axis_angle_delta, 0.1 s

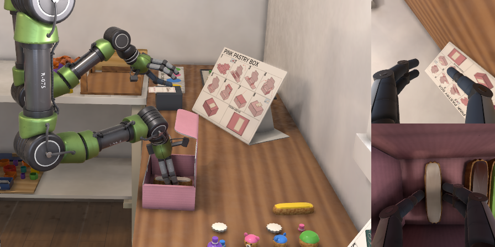R 463 -78 884, 27 -9 -96, -32 -95 0, 34, tips 0 -26 145, 12 26 147, -12 25 146. L 561 241 1110, 81 -42 -41, 1 71 -70, 53, tips 0 36 145, 12 -35 147, -12 -35 147. Base. Camera -76 -1609 1690, 33 87 -36, 94 -34 3

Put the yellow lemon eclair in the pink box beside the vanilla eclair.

right position: 0.0 0.1 0.3; rotation: 0.88 -0.48 0.00 3.8; gripper: 3.5; thumb: 0.0 -0.1 0.0; index: 0.0 0.0 0.0; middle: 0.0 0.0 0.0
left position: 0.0 0.0 0.0; gripper: 5.4; thumb: 0.0 0.0 0.0; index: 0.0 0.0 0.0; middle: 0.0 0.0 0.0
base: 0.0 0.0 0.0
